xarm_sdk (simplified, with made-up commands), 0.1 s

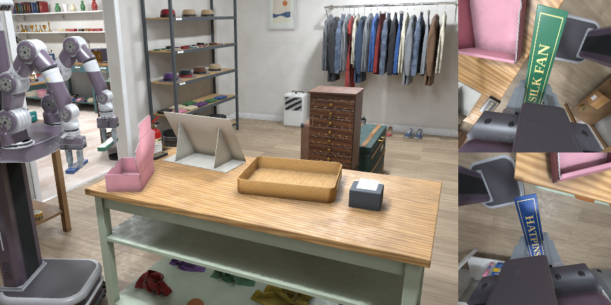R 318 -227 944, -1 1 -100, 100 -1 -1, 33. L 335 150 941, 1 -1 -100, -100 0 -1, 38. Base. Camera 1098 -1895 1514, -8 95 -30, 100 7 -2
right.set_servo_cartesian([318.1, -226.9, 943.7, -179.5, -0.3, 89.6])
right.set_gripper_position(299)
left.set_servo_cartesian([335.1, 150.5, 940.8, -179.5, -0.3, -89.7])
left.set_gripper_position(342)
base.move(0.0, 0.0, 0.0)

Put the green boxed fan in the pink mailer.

right.set_servo_cartesian([317.7, -226.8, 944.0, -179.5, -0.3, 89.6])
right.set_gripper_position(0)
left.set_servo_cartesian([367.8, 128.0, 932.2, -179.5, -0.3, -89.7])
left.set_gripper_position(253)
base.move(0.0, -0.1, 0.0)
